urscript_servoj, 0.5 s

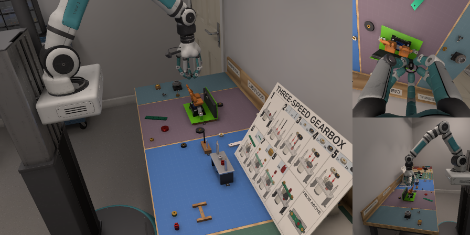R joints -19 27 108 0 45 -38, 544 168 179, 1 0 -100, 55 84 1, 27, tips 0 -22 146, 20 -6 146, 12 17 146, -13 18 146, -20 -7 147. Torso joints 771. Base. Camera 313 -1048 709, 10 85 -52, 98 -18 -11
servoj([-0.3313, 0.4651, 1.8824, 0.0024, 0.7853, -0.6621])
rq_move(212)
set_thumb([0.000, -0.022, 0.146])
set_index([0.020, -0.006, 0.146])
set_middle([0.012, 0.017, 0.146])
set_ring([-0.013, 0.018, 0.146])
set_little([-0.020, -0.007, 0.147])
set_torso([0.771])
set_base([0.000, 0.000, 0.0000])

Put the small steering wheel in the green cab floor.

servoj([-0.2617, 0.6709, 1.7174, -0.0047, 0.7477, -0.3868])
rq_move(235)
set_thumb([0.000, -0.015, 0.143])
set_index([0.011, -0.005, 0.142])
set_middle([0.008, 0.010, 0.142])
set_ring([-0.008, 0.010, 0.142])
set_little([-0.011, -0.004, 0.142])
set_base([0.000, 0.000, -0.0001])
